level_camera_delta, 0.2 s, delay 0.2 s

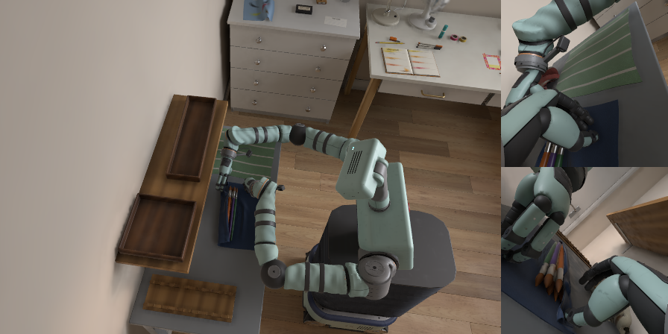R -63 1284 762, -15 87 -47, -26 -50 -83, 40, tips 12 13 105, 18 66 105, 3 65 105. L 51 1299 742, -1 100 0, 53 0 -85, 10, tips 13 -28 104, 18 -50 105, 4 -51 105. Base. Camera 2111, 3 83 55, 100 -4 0

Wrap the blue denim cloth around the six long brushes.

R494502501500500500506t500494499i500500500m500500500 L500504500500500500502t500500500i501499500m500500500 B500500500
